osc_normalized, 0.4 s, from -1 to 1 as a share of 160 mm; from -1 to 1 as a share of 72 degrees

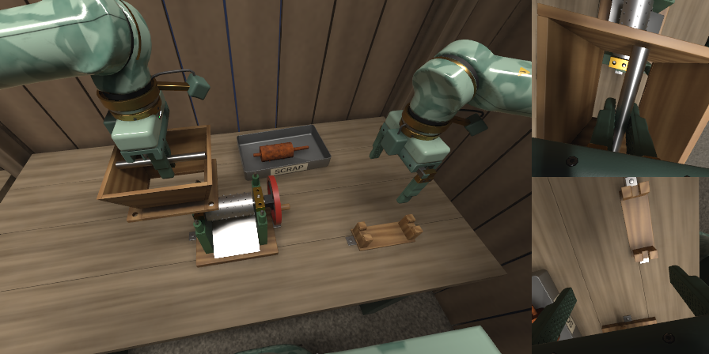R 415 -309 204, 0 0 -100, -100 -3 0, 110. L 436 120 273, 0 0 -100, -100 -2 0, 13. Base. Head -8 51. Camera 146 -11 578, 62 -9 -78, -14 -99 0

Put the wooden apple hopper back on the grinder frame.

[0.000, 0.000, 0.000, 0.000, 0.000, 0.000, -0.99, 0.004, -0.501, -0.067, 0.000, 0.000, 0.000, 0.97, 0.000, 0.000, 0.000, 0.000, 0.000]
